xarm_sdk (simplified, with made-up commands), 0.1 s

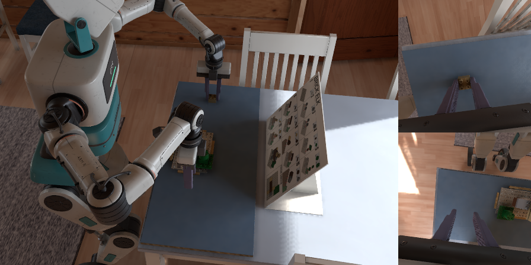R 395 -244 189, 0 0 -100, 11 99 0, 45. L 463 291 32, 0 0 -100, 100 -7 0, 30. Base. Camera 438 -1028 1224, -1 68 -73, 100 3 1
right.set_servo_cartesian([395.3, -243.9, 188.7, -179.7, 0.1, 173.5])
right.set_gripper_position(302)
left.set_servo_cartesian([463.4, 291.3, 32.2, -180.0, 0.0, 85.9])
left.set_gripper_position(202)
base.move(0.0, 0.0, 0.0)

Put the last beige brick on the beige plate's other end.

right.set_servo_cartesian([395.1, -244.0, 188.8, -179.7, 0.1, 173.5])
left.set_servo_cartesian([463.0, 289.9, 40.2, -180.1, 0.0, 86.0])
left.set_gripper_position(140)
